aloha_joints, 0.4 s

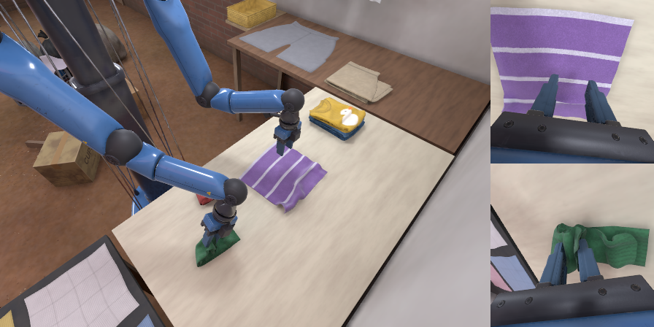R joints -30 34 46 -21 -98 40, 531 -50 796, -8 -46 -88, 16 87 -47, 22. L joints 22 12 95 0 -108 -23, 474 377 857, 0 0 -100, 1 100 0, 42. Torso joints 701. Base. Camera 833 -165 1566, -46 42 -78, 70 72 -2
[0.392, 0.214, 1.666, 0.004, -1.883, -0.403, 0.45, -0.519, 0.598, 0.796, -0.371, -1.709, 0.706, 0.23, 0.701, 0.000, 0.000, 0.000]

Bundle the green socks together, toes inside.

[0.391, 0.214, 1.667, 0.004, -1.883, -0.402, 0.45, -0.492, 0.527, 0.985, -0.240, -1.699, 0.663, 0.23, 0.701, 0.000, 0.000, 0.000]
